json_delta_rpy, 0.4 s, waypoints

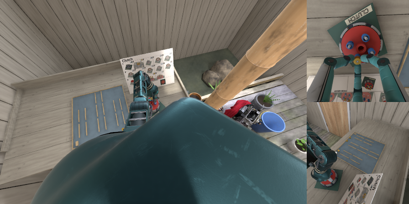R 347 -391 94, 0 0 -100, 92 38 0, 19, tips 0 -19 152, 15 8 152, -15 9 152. Base. Head -53 63. Camera 69 -52 885, 28 -36 -89, -79 -61 0

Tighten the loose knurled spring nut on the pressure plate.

{"arm": {"position": {"x": -0.6, "y": 0.3, "z": -0.3}, "rotation": {"roll": 0.0, "pitch": 0.0, "yaw": 43.2}, "grip": 0.14, "thumb": {"thumb_x": 0.0, "thumb_y": -0.5, "thumb_z": -0.2}, "index": {"index_x": 0.0, "index_y": -0.1, "index_z": -0.4}, "middle": {"middle_x": -0.1, "middle_y": 0.0, "middle_z": -0.3}}, "base": {"forward": 0.1, "left": 0.0, "turn_left": 0.0}, "head": {"pan": 0.1, "tilt": 0.0}}
